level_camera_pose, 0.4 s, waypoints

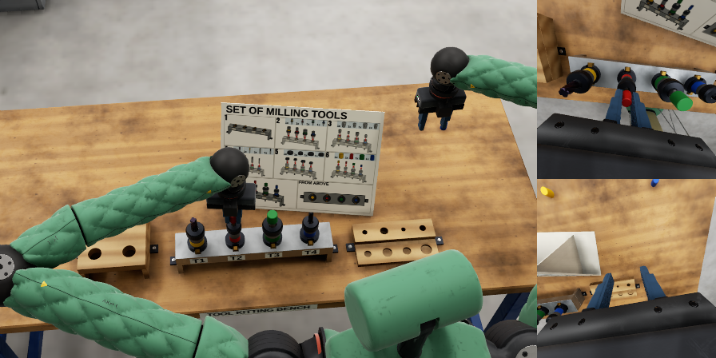R 415 1374 1131, 0 100 0, 99 0 13, 47. L -88 1429 885, 0 100 1, 100 0 -3, 15. Base. Camera 2426, 0 82 57, 100 0 0
R604843533500600500599500513047 L478857471500600501600500497015 B500500500

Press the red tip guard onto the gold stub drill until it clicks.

R604844533 L478858472500600500600500497001
